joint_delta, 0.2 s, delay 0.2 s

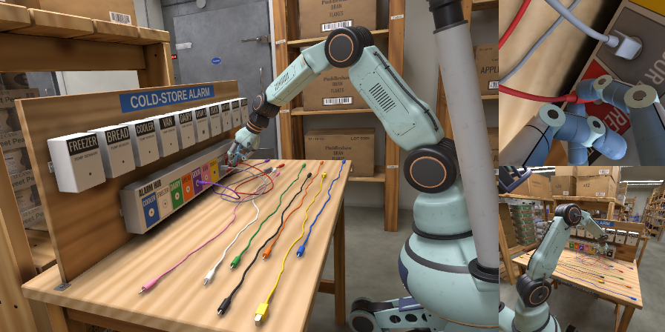R joints 22 17 94 33 27 -43, 612 -186 71, 58 -3 -82, 82 -5 58, 18, tips 0 29 102, 11 -4 140, -10 -1 141. Torso joints 81. Base. Camera 103 909 371, 37 -89 -26, -93 -36 -8

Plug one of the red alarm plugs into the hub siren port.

R499503495497501503504t500500500i476498485m524497484 B500500500
